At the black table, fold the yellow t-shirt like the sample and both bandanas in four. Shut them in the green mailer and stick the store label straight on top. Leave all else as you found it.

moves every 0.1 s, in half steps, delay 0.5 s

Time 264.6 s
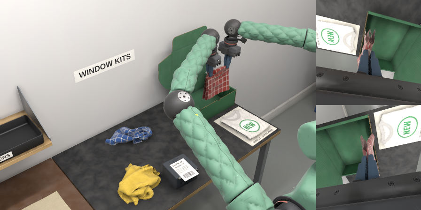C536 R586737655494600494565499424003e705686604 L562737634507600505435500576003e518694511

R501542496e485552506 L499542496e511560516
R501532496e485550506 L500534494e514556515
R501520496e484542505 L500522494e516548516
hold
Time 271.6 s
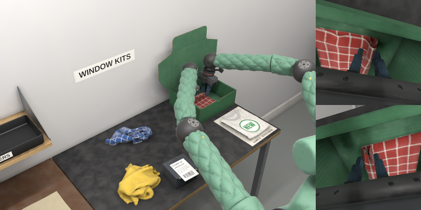C536 R563796681489599499564507423026e675718612 L540797661502599511436493576026e531740527

R497460503508500507500 L495460503508500507500
R498460499 L498458499
R499458497500500500500 L499460496499500497500
R498456493497500497500 L501458492497500497500
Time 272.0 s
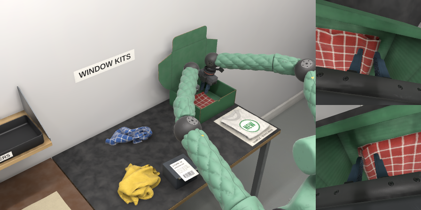C536 R561792683482598507562517423026e678716611 L538793663495598518436483575026e529736525

R499456489497500497500 L497458489497500497500
R500452487497500497500 L501452485497500497500e534498518
R503448486497500497500 L503448484497500497500
R503446484495500496500 L506446483497500497500
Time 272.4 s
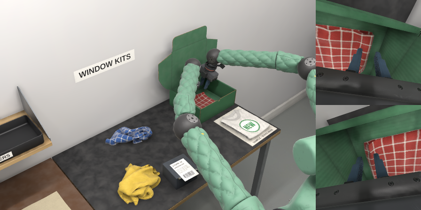C536 R561784684480597510562520424026e679713610 L537784664493598521436480574029e529732525

R504448480 L504450480497500497500
R504458482497498497500 L504458480497500497500
R505466485 L503468484
R503480491499500497500 L501480490498500499500
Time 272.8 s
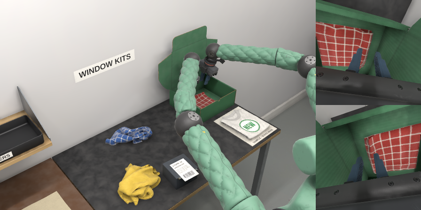C536 R561776682482598508562517423026e678709609 L537776662495598519436483574029e530727524

L500490494
hold
hold
hold
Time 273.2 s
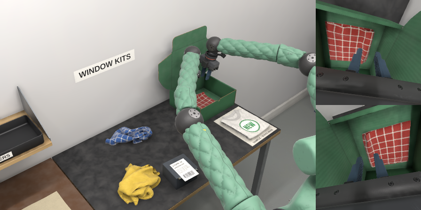C536 R562767679484599505563514424026e679706607 L538767659497599517435485575029e530724523

hold
R499494496 L500496494
R499494496 L500496494
R499494496 L500496494
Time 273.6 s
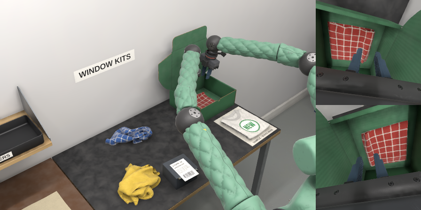C536 R562767679484599505563514423026e678705607 L538767659497599516435486575029e530723523

hold
hold
R503486486498504499500 L496486482498494499504
R506474477497508497503 L492476466494486498514
R510460463496514494500 L484462446493478496500e489486490
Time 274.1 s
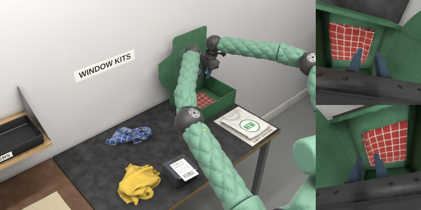C536 R562766679484599505563514423026e678705607 L538767659497599516435486575029e530723522

R511452455494518494505 L482456435491472495514e482480484
R510454451491520495500 L471462436489468494500e484488486
R509464448492520497503 L467478447489468496507
R508474450493520502500 L460494455492468497500
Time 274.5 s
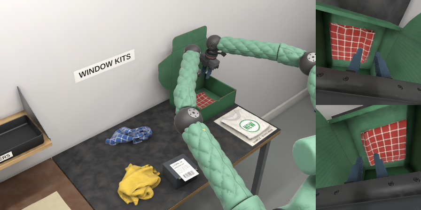C536 R562764676486599504560512421026e679704606 L537764655497599513431488571043e527721521

R508478450494522506503 L456496456497466497506
R505476447495522509500 L454496455499466497500
R504474444495522509504 L452496455499466497507e474504483
R504476444496520507500 L456498456499466497500
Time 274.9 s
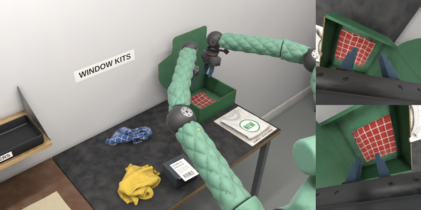C536 R564756668489599501550507413034e682698604 L532758644498600507418494557058e520715514

R504480444495520509503 L453500457499466497506
R501482446497520509500 L453506457496466499500
R499484445497520509503 L453506457496466499506e479510487
R496486442495520509500 L455506458499466497500e477508482
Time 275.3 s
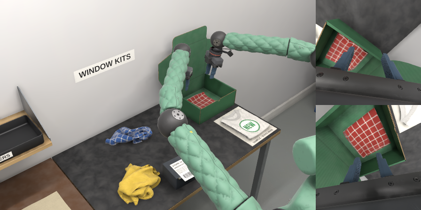C536 R565752657483599500535506407041e690694601 L522758636498600505406496535071e511713506

R497486440495522509504 L451506456499466497507e475512481
R495486439495522509500 L452512455499466497500e473514480
R495486439495520509503 L454514455499466497506
R492490441496520507500 L453516457499468497500
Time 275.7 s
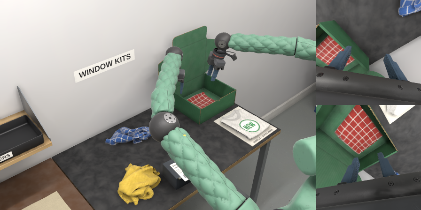C536 R565749645476597500519505402047e697691599 L511760627498600502400498508083e503712499

R492492441496520507500 L454520460498468499504
R492494449496516507500 L461520466498474499500
R494496462498512506500 L471514472498480499500e489514494
R496496480 L486506485501490498500e499510508
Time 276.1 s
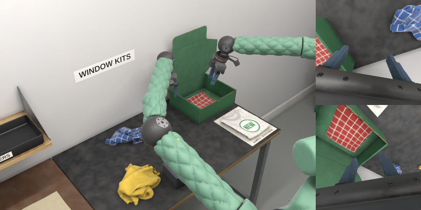C536 R564747634471596501505503400054e702688596 L502762619499600501401500486096e495711491

R501498490499502502500 Le503512511
L499498496500500500500
L501496496
R499496497
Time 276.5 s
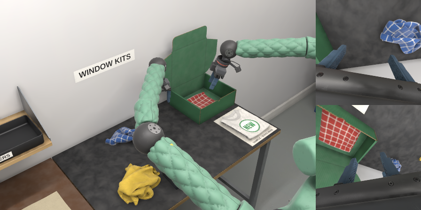C536 R562746625466594503493500400054e705684593 L494767613500600500405500468100e490712485

hold
R497496497
hold
hold
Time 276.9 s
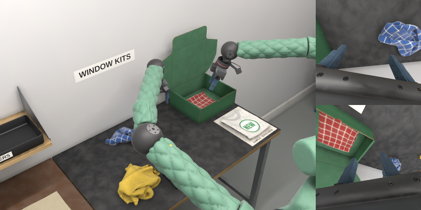C536 R563747624466594503492500400054e705684593 L494767612500600500406500466100e489712484

hold
B500503500
B500515500
B499531500
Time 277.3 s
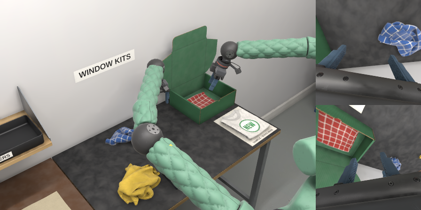C536 R562747624466594503492500400054e705684593 L494767612500600500406500466100e489712484

B499545499
B500554499
B501558498
L504500506 B500556500
B499545501
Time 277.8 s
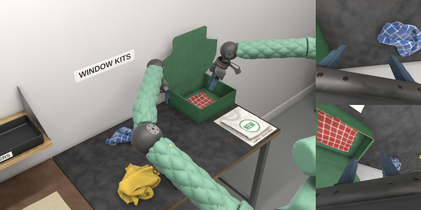C536 R558747621465594502492499400054e700684589 L490767609500600499406500466100e484712479

B499532502
B499517502
R506496500500500500500
hold
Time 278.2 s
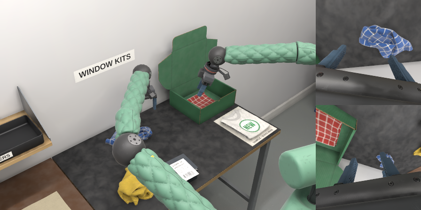C536 R542746606466594503492500400054e683684575 L473766594501600500406501466100e467712466

hold
hold
hold
hold
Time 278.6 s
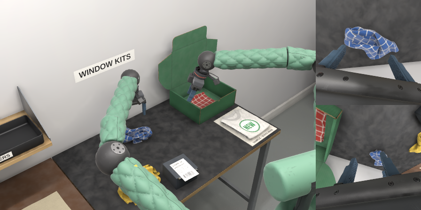C536 R533746599466594503492500400054e676684569 L465767587501600500406501466100e461712460

hold
hold
hold
hold
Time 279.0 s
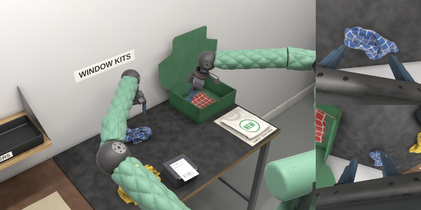C536 R533747600466594503492500400054e676684569 L465767588500600500406500466100e461712460

L504498495501506504496
L511498493499512508488
L520498492499520515500
L524498491498524518486
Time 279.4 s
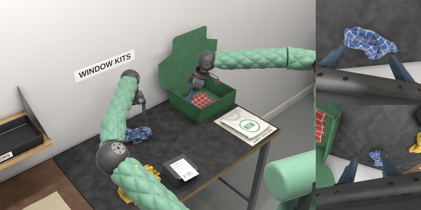C536 R533747600466594503492500400054e676684569 L465767588500600500406500466100e461712460

L524502491498526520500
L523504493497528522492
L521504494499528521500e516490514
L521504494499528521493e517488512
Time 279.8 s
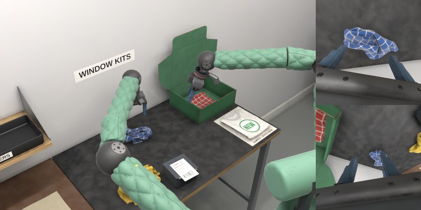C536 R533747600466594503492500400054e676684569 L467767587495600500404495474088e461710460

L518504491498528520500
L517506493498528520493
L513506494499528521500
L512508496501526522495
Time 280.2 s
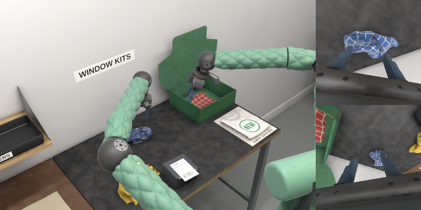C536 R533747600466594503492500400054e676684569 L471768586481598500402481490072e464706459

L511508497501526522500
L511510497503528522495e508494507
L509512497504528520500
L508514494506528521495
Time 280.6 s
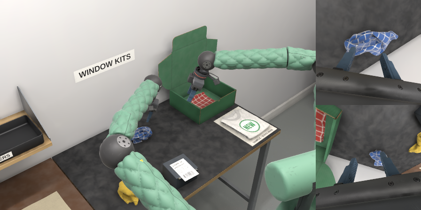C536 R533747600466594503492500400054e676684569 L475770585468594505406467510058e465703459

L508518496506526521500
L508518496503526522496
L507518498503526522500
L507518498504526520495e501502503
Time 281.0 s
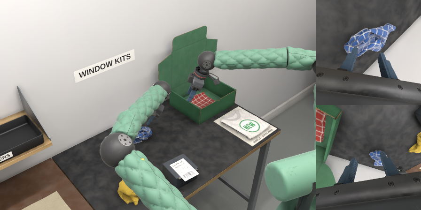C536 R533747600466594503492500400054e676684569 L477772585455588514416453527048e466699457

L505520497506528521500e501502503
L503520497506528521500
L501518496503522518500
L501512496503516511500
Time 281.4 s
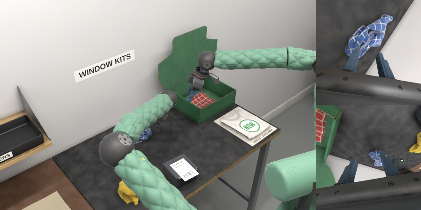C536 R533747600466594503492500400054e676684569 L479776585446580526431440541039e466698455

L503506497
L501500498501502503497
hold
hold
